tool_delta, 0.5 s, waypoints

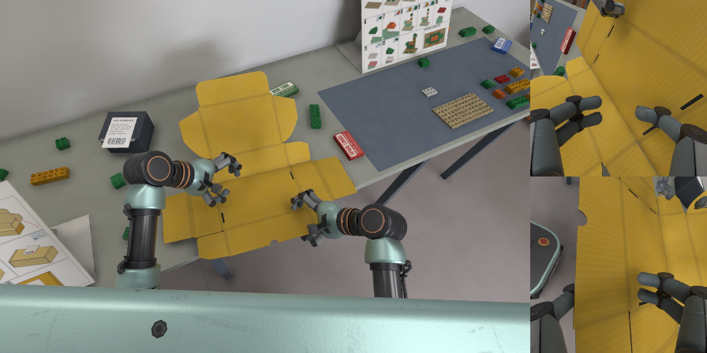R 85 657 254, -61 72 34, -22 -56 80, 46, tips 0 -32 129, 12 31 131, -12 31 131. L -86 606 332, 59 75 30, -38 58 -72, 40, tips 0 29 129, 12 -28 131, -12 -28 131. Base. Head 2 60. Camera 683, 0 87 50, 100 0 0

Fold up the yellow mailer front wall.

R500500500500500500501t500500501i500500500m500500501 L488510558500499526501t500499500i500500500m500500500 B500500500
